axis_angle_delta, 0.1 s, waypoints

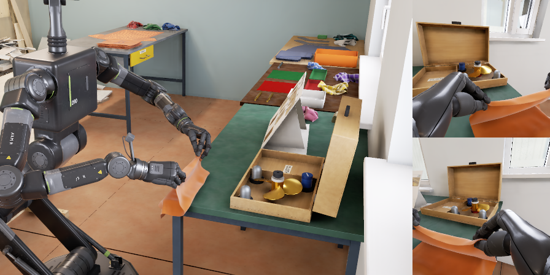R 498 -150 893, 26 68 -69, 94 -3 33, 0, tips 16 42 125, 24 51 126, 7 49 125, -10 42 56, -22 41 51. L 506 64 892, 22 -69 -69, -95 2 -33, 0, tips 13 -43 125, 26 -49 125, 4 -53 126, -10 -43 56, -22 -42 51. Base. Camera 917 -1432 1556, -23 90 -36, 97 26 2

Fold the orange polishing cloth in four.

right position: 3.8 -0.2 1.1; rotation: 0.17 0.98 0.04 7.7; thumb: 0.1 2.2 -1.0; index: -0.4 -1.2 -0.5; middle: -0.2 -1.0 -0.6; ring: 0.0 0.0 0.0; little: 0.1 0.0 0.1
left position: 3.8 -0.2 0.7; rotation: -0.14 0.99 -0.07 7.5; thumb: 0.4 -2.6 -1.0; index: -0.5 1.1 -0.4; middle: 0.1 1.1 -0.6; ring: 0.0 0.1 0.0; little: 0.1 0.1 0.1
base: 0.1 0.0 0.0
